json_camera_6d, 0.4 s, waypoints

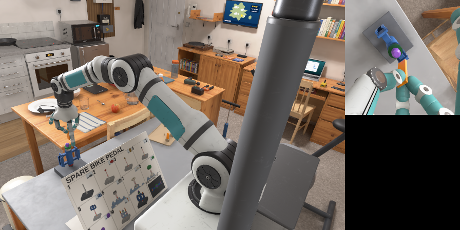R -486 69 1093, -20 77 61, 62 -38 68, 4, tips 0 -8 147, 89 -29 145, 7 9 148, -6 9 147, -89 -29 145. Base. Camera 1721, 7 -88 -47
{"arm": {"position": [-0.486, 0.069, 1.093], "rotation": [-0.756, -0.515, 0.404, 0.624, -0.381, 0.682], "gripper": 0.004, "thumb": [0.000, -0.008, 0.147], "index": [0.089, -0.029, 0.145], "middle": [0.007, 0.009, 0.148], "ring": [-0.006, 0.009, 0.147], "little": [-0.089, -0.029, 0.145]}, "base": [0.000, 0.000, 0.000]}

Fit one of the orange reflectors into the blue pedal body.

{"arm": {"position": [-0.486, 0.069, 1.093], "rotation": [-0.756, -0.515, 0.404, 0.624, -0.380, 0.682], "gripper": 0.000, "thumb": [0.000, 0.000, 0.143], "index": [0.090, -0.030, 0.144], "middle": [0.001, 0.003, 0.145], "ring": [0.001, 0.001, 0.142], "little": [-0.089, -0.029, 0.145]}, "base": [0.002, 0.060, 0.000]}
